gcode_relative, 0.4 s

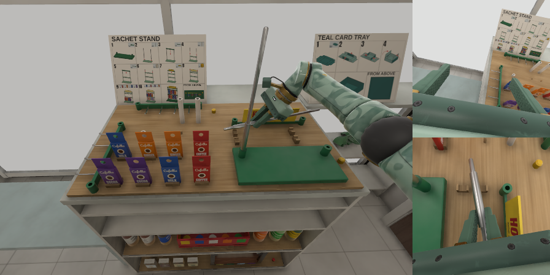R 665 -252 73, 10 54 -84, 98 10 18, 15. L 465 403 391, 84 1 -54, -4 -100 -8, 110. Base. Head -7 42. Camera 163 -11 482, 73 -9 -68, -12 -99 0

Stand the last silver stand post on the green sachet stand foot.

T1 G91 G1 X-16.5 Y-33.6 Z32.1 A-14.5 B-1.0 C28.1 S0.0
